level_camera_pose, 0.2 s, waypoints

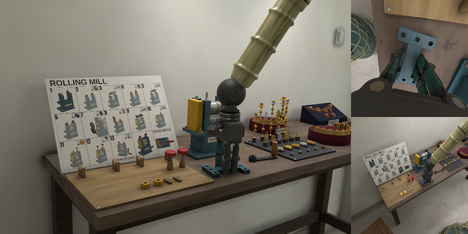R 174 388 1070, 0 100 0, -40 0 92, 30. Base. Camera 400, 1 22 98, 100 -4 0
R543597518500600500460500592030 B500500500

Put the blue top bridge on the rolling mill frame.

R543597518500600500460500592001
